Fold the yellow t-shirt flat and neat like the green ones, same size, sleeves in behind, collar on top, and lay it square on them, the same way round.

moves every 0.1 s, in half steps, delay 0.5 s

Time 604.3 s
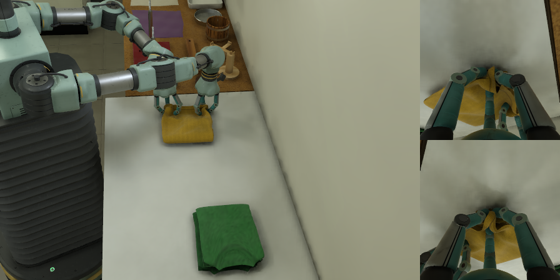C545 R514793589494599491534494406014t500492648i510507648m478512647e475715540 L479793586511599497493504600021t500508648i512492648m472483647e421721635

Rt500519489m519490490 Lm518511492
Rm516491491 Lt500482489
Lt500482489
hold
Lm511506495
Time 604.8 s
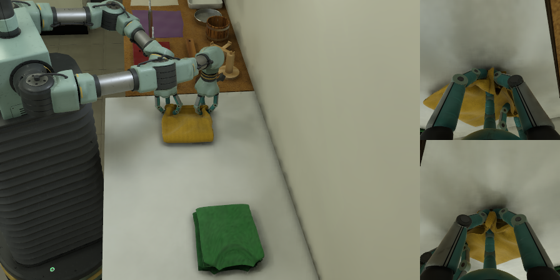C545 R514793588494599492534494406007t500495647i509508648m485508644e476715539 L479793586511599497494504600011t500504647i509491647m481489644e421722635

hold
R497498497 L494502497
R497492494 L494496497
R497486494501500499500 L496488496
R498478491 L495482494501500501500
R499474490503500497500 L495476491503500500500m511505495
R498470489503500497500 L493472490
R498470489503500497500 L495470488
R499468487504500499500 L496470487501498499500
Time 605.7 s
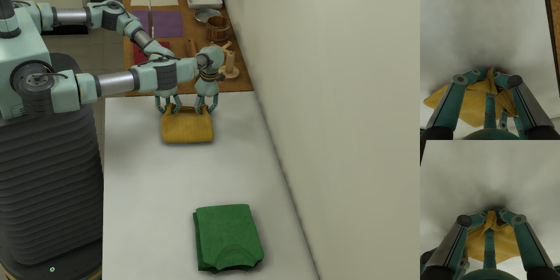C545 R513793588494599492534494406006t500495647i509508648m486507644e476714538 L479793586511599497493504600008t500504647i509490647m483491643e422721635

R498470486504500499500 L496472487
R499472484 L498474486501500499500
R499474484 L498476486
R499478484501500499500 L496478487501500499500
R499482487 L498484491
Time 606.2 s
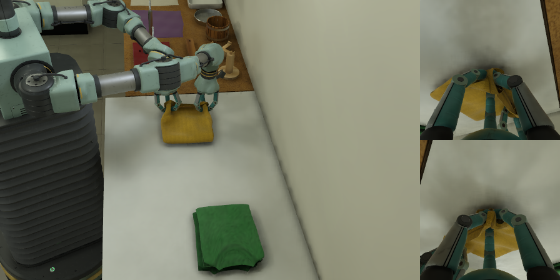C545 R513787586496600494534496406006t500495647i508509648m486507644e479709532 L479787584511599498493502600007t500504647i509490647m484492643e423717634

R499488493501500499500 L496490496
hold
hold
hold
hold
